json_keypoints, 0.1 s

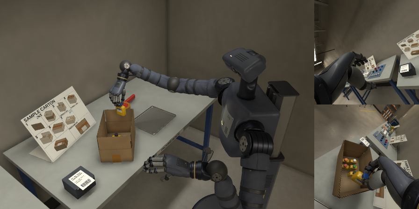R 653 -322 264, 0 0 -100, 52 86 0, 14, tips 15 31 124, 21 60 126, 3 61 125, -13 54 122, -28 56 109. L 468 311 362, 73 -16 -67, -65 14 -75, 72, tips 15 -3 125, 21 -90 126, 4 -90 126, -12 -91 122, -27 -91 108. Base. Camera 474 991 1088, -2 -84 -54, -100 4 -2
{"right": {"points": [653.2, -321.9, 384.3, 644.7, -336.6, 264.3, 662.3, -307.5, 264.3], "thumb": [15.3, 31.4, 123.8], "index": [21.3, 60.1, 125.5], "middle": [3.4, 60.8, 124.9], "ring": [-12.9, 54.3, 121.9], "little": [-27.6, 56.4, 109.4]}, "left": {"points": [380.9, 329.8, 442.1, 438.4, 316.9, 327.8, 498.4, 304.3, 396.6], "thumb": [15.1, -3.0, 124.6], "index": [21.0, -90.1, 125.8], "middle": [3.9, -90.3, 125.6], "ring": [-12.5, -91.3, 121.5], "little": [-27.2, -91.4, 108.4]}, "base": [0.0, 0.0, 0.000]}

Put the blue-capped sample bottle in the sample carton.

{"right": {"points": [642.8, -296.3, 360.0, 639.4, -305.9, 240.0, 646.8, -287.3, 240.0], "thumb": [17.2, 45.0, 119.8], "index": [20.8, 51.9, 122.7], "middle": [3.9, 57.9, 124.2], "ring": [-12.9, 54.2, 121.9]}, "left": {"points": [380.6, 329.7, 442.1, 438.0, 316.8, 327.8, 498.3, 304.2, 396.8], "thumb": [15.1, -2.4, 124.6], "index": [21.0, -90.3, 125.8], "middle": [3.9, -90.4, 125.6], "ring": [-12.4, -90.8, 121.5], "little": [-27.9, -92.3, 108.4]}}
